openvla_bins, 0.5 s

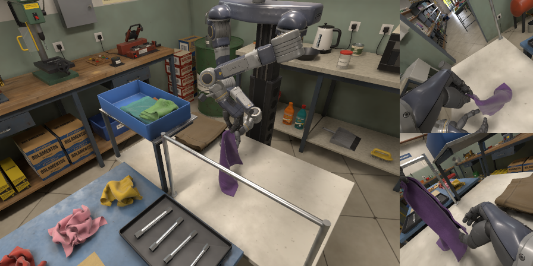R 146 81 1140, -12 90 -42, -98 -6 16, 26, tips 15 26 124, 21 67 125, 4 67 125, -12 68 121, -28 70 109. L 135 -15 991, 5 81 58, -85 -27 45, 0, tips 9 -39 125, 22 -49 125, 1 -53 127, -12 -47 121, -27 -49 109. Base. Camera 845, -5 -81 -58

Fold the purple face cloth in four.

116 139 123 131 128 127 68 128 128 128 128 128 128 128 128 128 128 128 128 128 128 128 128 128 128 128 128 128 0 128 128 128 128 128 128 128 128 128 128 128 128 128 128 128 128 128 128
